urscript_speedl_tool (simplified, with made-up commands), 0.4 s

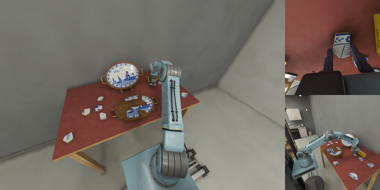R 106 594 760, 0 100 1, 10 -1 99, 41. Base. Camera 626, 0 70 72, 100 0 0

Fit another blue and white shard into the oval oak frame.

speedl(in_tool([0.107, -0.162, -0.061, 0.01, -0.01, 1.17]), a=5)
rq_move(116)
set_base([0.000, 0.000, 0.000])
